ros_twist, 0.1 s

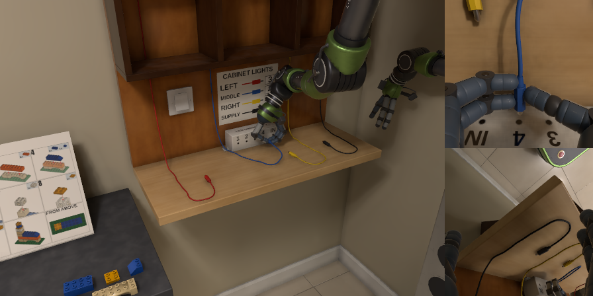R 431 -187 80, 4 35 -94, -83 53 16, 126, tips 0 -75 146, 12 74 147, -12 74 147. L 537 191 22, -1 0 -100, 4 100 0, 5, tips 0 13 127, 12 -9 130, -12 -10 130. Base. Camera -464 768 590, 83 -33 -45, -39 -92 -4

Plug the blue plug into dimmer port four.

right_twist: {linear: {x: 0.000, y: 0.000, z: 0.000}, angular: {x: 0.00, y: 0.00, z: 0.00}}
right_gripper: {position: 0.126}
right_thumb: {thumb_x: 0.000, thumb_y: 0.000, thumb_z: 0.000}
right_index: {index_x: 0.000, index_y: 0.000, index_z: 0.000}
right_middle: {middle_x: 0.000, middle_y: 0.000, middle_z: 0.000}
left_twist: {linear: {x: 0.035, y: 0.000, z: 0.006}, angular: {x: 0.00, y: 0.00, z: 0.00}}
left_gripper: {position: 0.000}
left_thumb: {thumb_x: 0.000, thumb_y: 0.000, thumb_z: 0.000}
left_index: {index_x: 0.000, index_y: 0.000, index_z: 0.000}
left_middle: {middle_x: 0.000, middle_y: 0.000, middle_z: 0.000}
cmd_vel: {linear: {x: 0.000, y: 0.000}, angular: {z: 0.00}}
